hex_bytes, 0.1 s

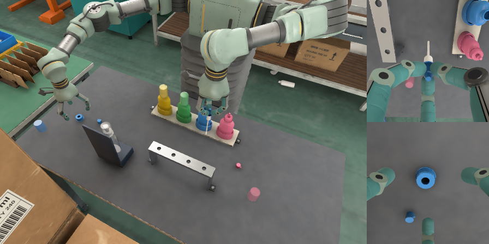R -474 795 695, 0 100 0, 37 0 93, 90, tips 0 -53 147, 46 26 147, -46 27 147. L 93 574 500, -1 100 -1, -8 1 100, 8, tips 0 12 146, 10 -5 146, -11 -6 145. Base. Camera 861, 1 79 62, 100 -1 0

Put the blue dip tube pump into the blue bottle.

8008008008008008005CF8008008008008008008008008007DA9407F9800800800FFF8008008007F4802800800800800800800800
